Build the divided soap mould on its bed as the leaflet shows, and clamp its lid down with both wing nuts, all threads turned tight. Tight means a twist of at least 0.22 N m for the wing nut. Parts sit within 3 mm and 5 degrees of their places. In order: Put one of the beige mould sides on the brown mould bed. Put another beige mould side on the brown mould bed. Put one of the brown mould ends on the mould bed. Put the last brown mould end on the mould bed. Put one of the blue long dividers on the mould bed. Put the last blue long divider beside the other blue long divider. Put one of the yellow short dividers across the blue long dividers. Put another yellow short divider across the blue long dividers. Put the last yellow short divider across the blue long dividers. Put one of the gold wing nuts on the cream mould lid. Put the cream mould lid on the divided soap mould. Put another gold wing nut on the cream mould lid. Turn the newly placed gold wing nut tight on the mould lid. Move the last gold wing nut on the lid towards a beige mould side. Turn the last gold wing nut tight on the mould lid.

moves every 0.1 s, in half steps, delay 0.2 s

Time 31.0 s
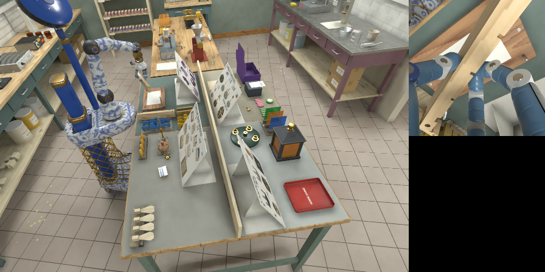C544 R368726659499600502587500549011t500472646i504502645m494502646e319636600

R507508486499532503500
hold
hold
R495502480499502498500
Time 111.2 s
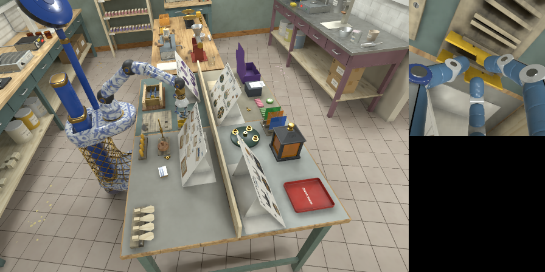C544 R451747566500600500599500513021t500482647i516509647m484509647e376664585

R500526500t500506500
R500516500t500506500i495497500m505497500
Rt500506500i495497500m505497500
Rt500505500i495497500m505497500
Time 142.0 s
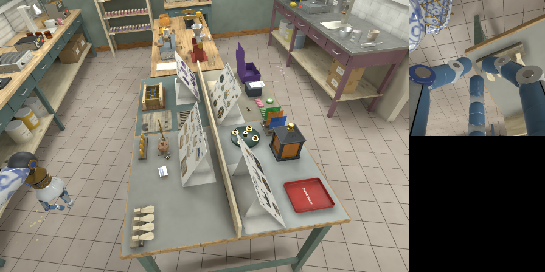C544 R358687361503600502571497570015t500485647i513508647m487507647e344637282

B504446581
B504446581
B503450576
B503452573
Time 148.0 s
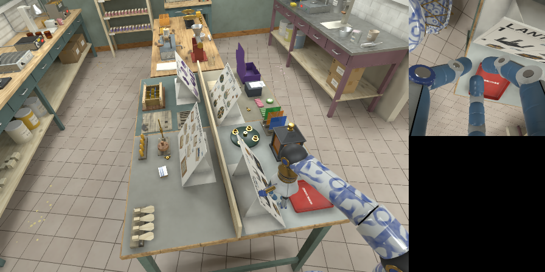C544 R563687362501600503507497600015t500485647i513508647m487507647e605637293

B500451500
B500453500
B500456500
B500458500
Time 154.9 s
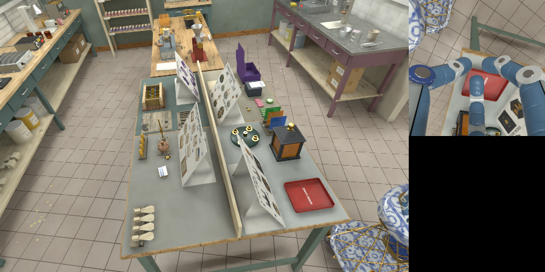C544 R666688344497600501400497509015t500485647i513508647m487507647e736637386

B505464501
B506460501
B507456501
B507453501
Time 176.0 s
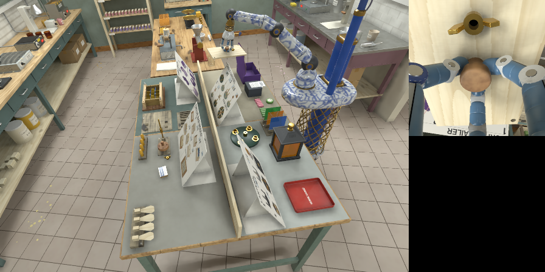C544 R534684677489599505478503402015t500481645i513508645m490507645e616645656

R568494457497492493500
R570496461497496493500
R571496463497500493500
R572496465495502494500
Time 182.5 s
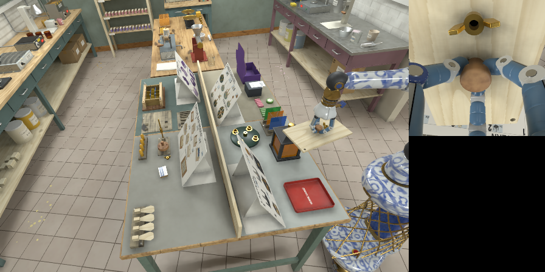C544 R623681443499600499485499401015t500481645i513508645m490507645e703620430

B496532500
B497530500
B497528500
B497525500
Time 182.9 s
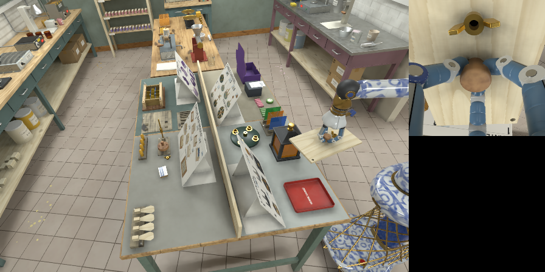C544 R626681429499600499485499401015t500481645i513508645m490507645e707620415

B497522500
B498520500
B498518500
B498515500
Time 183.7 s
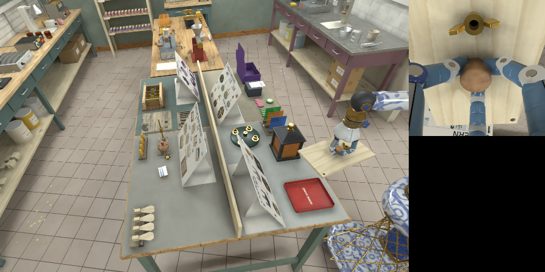C544 R631681411499600499485499401015t500481645i513508645m490507645e711620397

hold
B500502497
B501505492
B500510485
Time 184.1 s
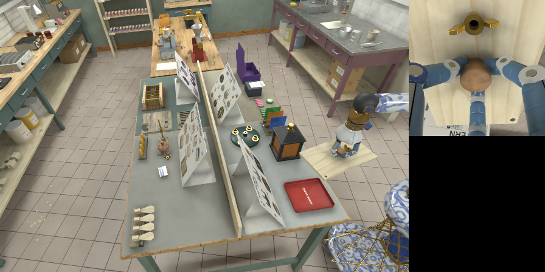C544 R631681409499600499485499401015t500481645i513508645m490507645e712620396

B500514478
B501518472
B501522466
B501526459
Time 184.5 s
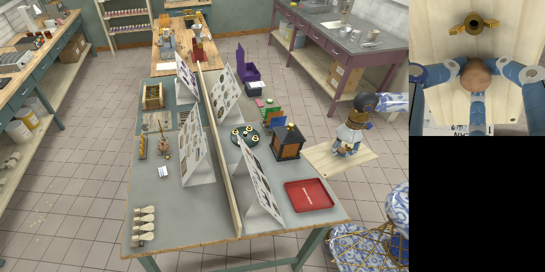C544 R633681411499600499479499402015t500481645i513508645m490507645e713620392

B501531453
B501534448
B502538441
B503540437
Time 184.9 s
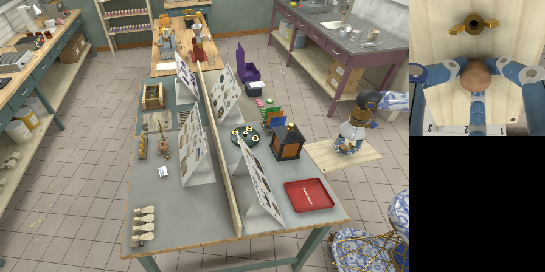C544 R637681414499600499469499405015t500481645i513508645m490507645e714620387

B503544432
B503546429
B503548425
B503550422
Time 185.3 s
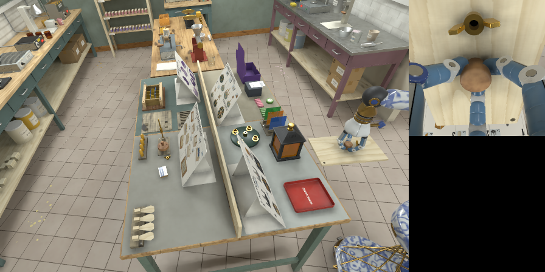C544 R644681418499600500452499412015t500481645i513508645m490507645e715620378

B504552420
B504553418
B504554417
B504554416
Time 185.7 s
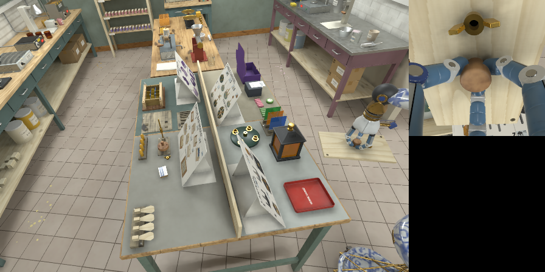C544 R655681421498600500433499426015t500481645i513508645m490507645e714620365

B504555415
B504555414
B504555415
B504554417
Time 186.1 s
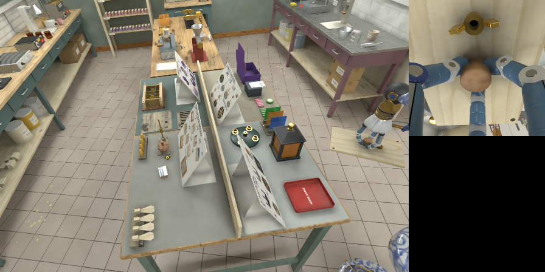C544 R666681422499600500416499445015t500481645i513508645m490507645e709620353

B504553419
Ri474482479m524487484 B504551422
B504549424
B503546428
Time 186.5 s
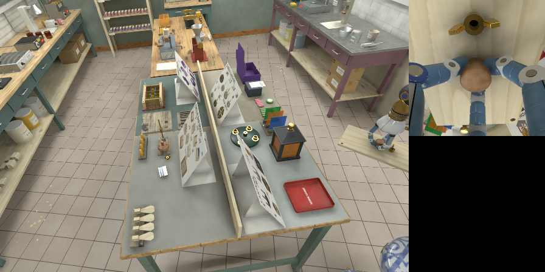C544 R677681420499600501405499468015t500481645i513508645m490507645e701620342

B503544432
B502541437
B502538440
B502534446
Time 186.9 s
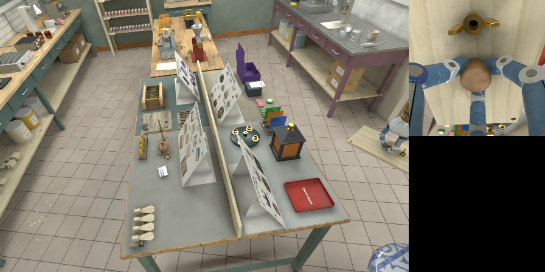C544 R685681416499600501401499489015t500481645i513508645m490507645e693620335

B502531452
B501527459
B500523464
B500519471
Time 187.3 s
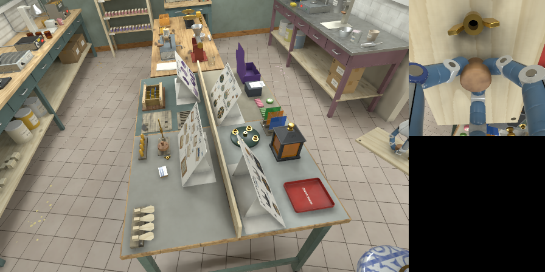C544 R692681412499600501400499506015t500481645i513508645m490507645e685620330

B501515477
B501511484
B500506491
hold
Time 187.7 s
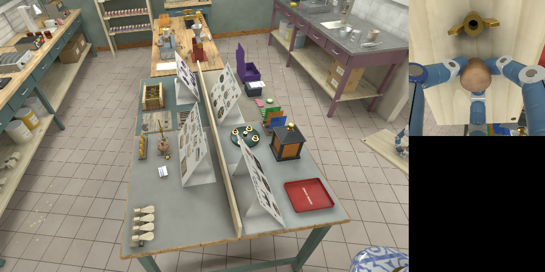C544 R694681409499600501401499515015t500481645i513508645m490507645e681620328

B500502500
B500505500
B500507500
B500510500
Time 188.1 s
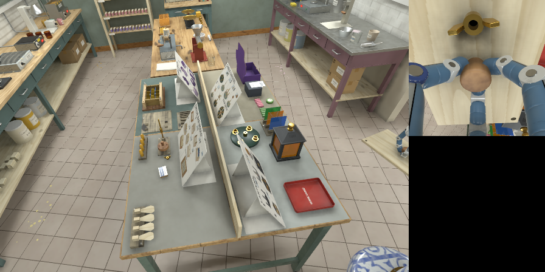C544 R695681408499600501401499517015t500481645i513508645m490507645e680620328

B500513500
B500516500
B500519500
B500522500
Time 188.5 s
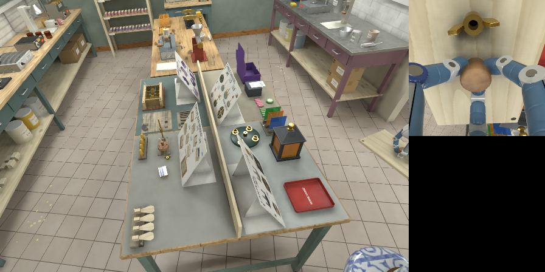C544 R691681408499600501401499517015t500481645i513508645m490507645e676620328

B500524500
B500526500
B500529500
B500531500
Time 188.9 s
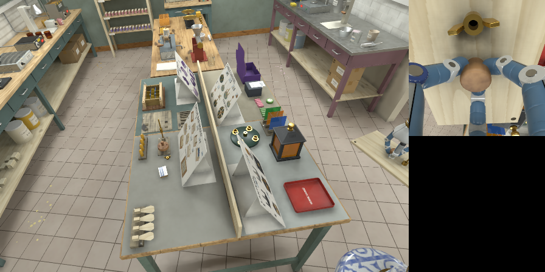C544 R681681407499600501401499517015t500481645i513508645m490507645e666620326

B500534500
B500537500
B500539500
B500541500
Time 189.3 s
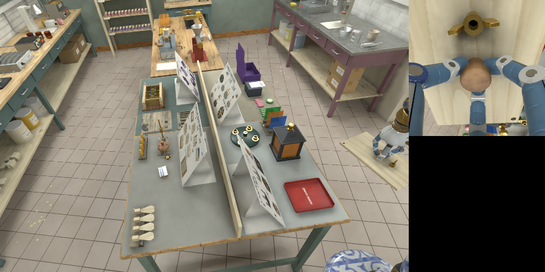C544 R668681405499600501401499517015t500481645i513508645m490507645e653620325

B500543499
B500544499
B500546500
B500548500
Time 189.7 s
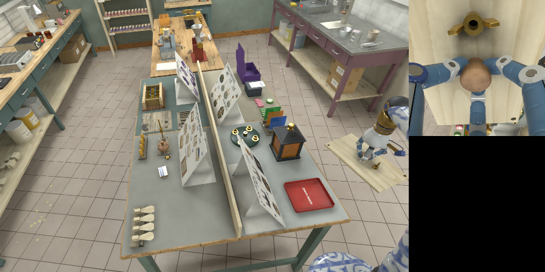C544 R651681403499600501401499517015t500481645i513508645m490507645e636620323

B500550500
B500552500
B500553500
B500553500
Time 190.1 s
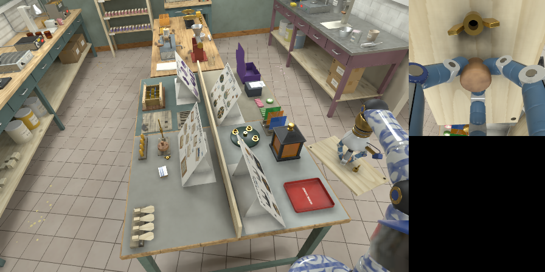C544 R630681401499600501401499517015t500481645i513508645m490507645e615620321

Rt501522488i473482478m524486483 B500554499
B500557499
B500557500
B500557500
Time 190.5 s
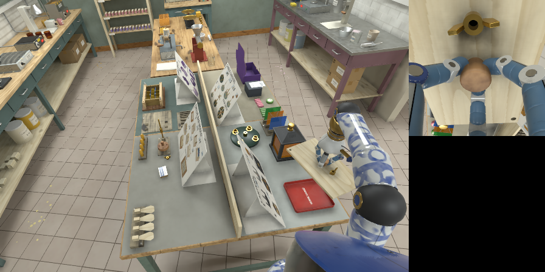C544 R608681398499600501401499517015t500481645i513508645m490507645e592620318

B500558500
B500560500
B500559500
B500559499
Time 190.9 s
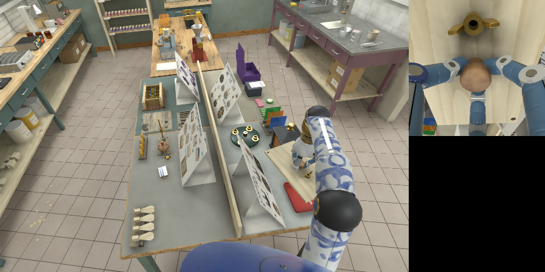C544 R583681395499600501401499517015t500481645i513508645m490507645e567620315

B500560499
B500559500
B500559500
B500559500
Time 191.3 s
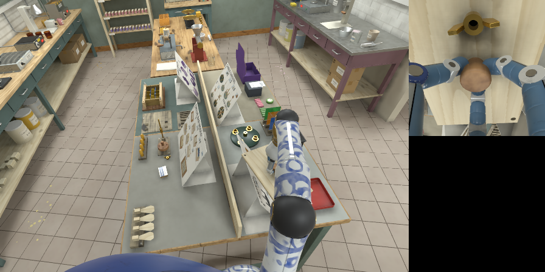C544 R557681392499600501402499517015t500481645i513508645m490507645e542620312

B500559500
B500558500
B500558499
B500556499
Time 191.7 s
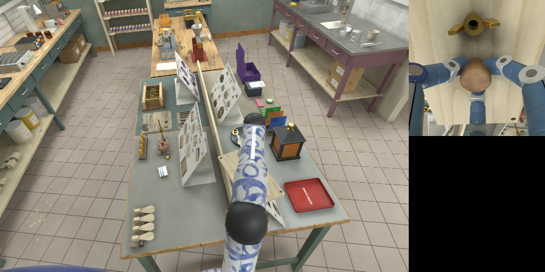C544 R531681390499600501401499517015t500481645i513508645m490507645e516620309

B500555500
B500553500
B500552500
B500552500
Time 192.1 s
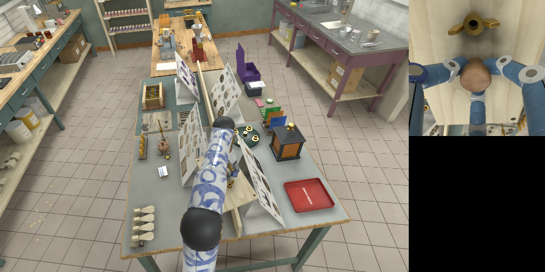C544 R507681387499600501402499517015t500481645i513508645m490507645e492620307

B500550500
B500548499
B500547499
B500545500
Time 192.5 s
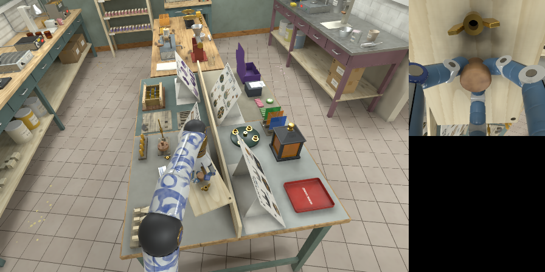C544 R485681384499600501402499517015t500481645i513508645m490507645e470620304

B500543500
B500540500
B500539500
B500536500
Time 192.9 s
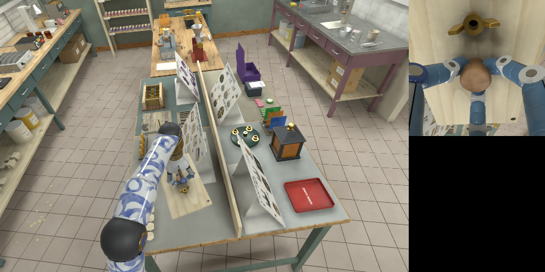C544 R466681382499600501402499518015t500481645i513508645m490507645e450620302

B500534500
B500531500
B500529500
B500527500
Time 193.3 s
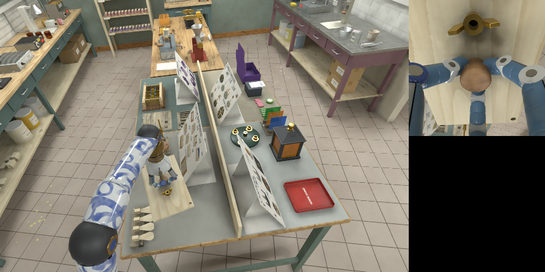C544 R450681381499600501402499518015t500481645i513508645m490507645e434620300

B500524499
B500522500
B500519500
B500516500
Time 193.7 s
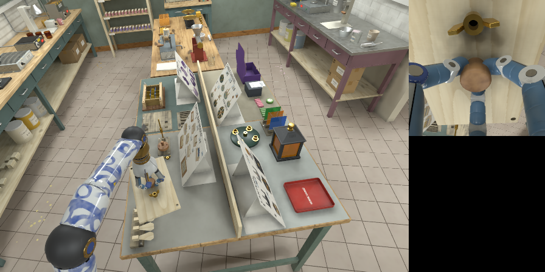C544 R438681379499600501402499518015t500481645i513508645m490507645e423620299

B500513500
B500511500
B500508500
B500505500
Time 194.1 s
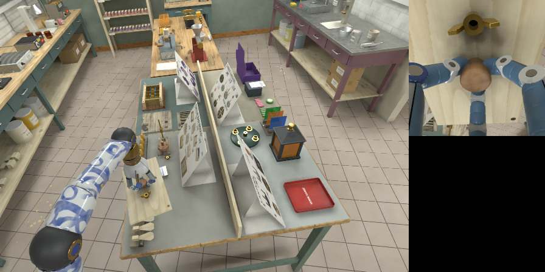C544 R431681379499600501402499518015t500481645i513508645m490507645e416620298

hold
B500502497
B500506491
B500511484
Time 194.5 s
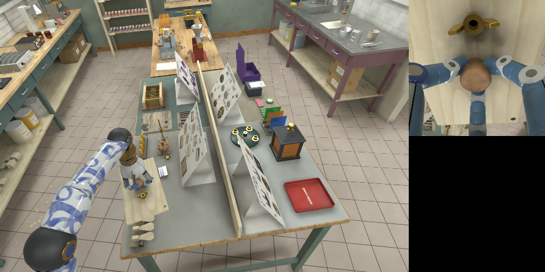C544 R429681378499600501402499518015t500481645i513508645m490507645e413620298

B500515477
Rt501522488i472483478 B501519470
B501524463
B501529457
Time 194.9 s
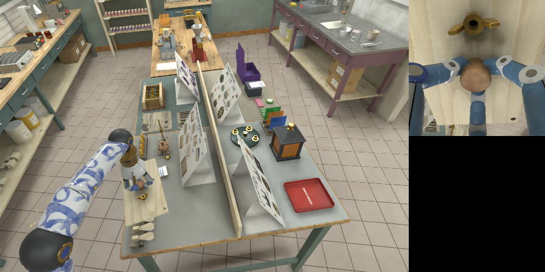C544 R430681377499600501402499522015t500481645i513508645m490507645e411620297

B501533451
B502536445
B502540440
B503543435
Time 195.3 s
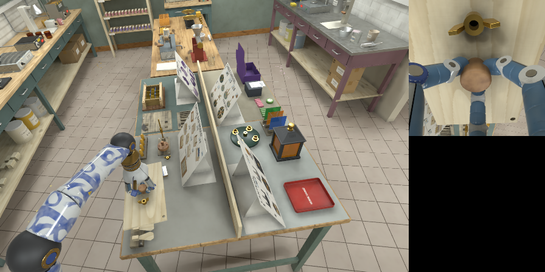C544 R433681372499600501406499534015t500481645i513509645m490507645e404620296

B503546431
B503548427
B503551423
B504553421
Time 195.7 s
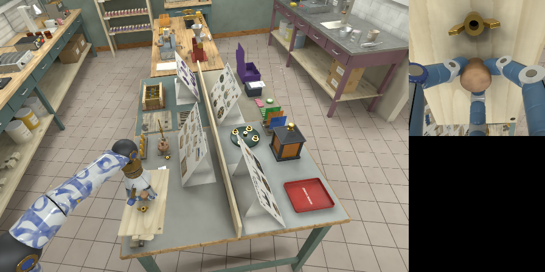C544 R437681365500600501414499552015t500481645i513509645m490507645e394620295

B504554419
B504555416
B504555416
B505557415
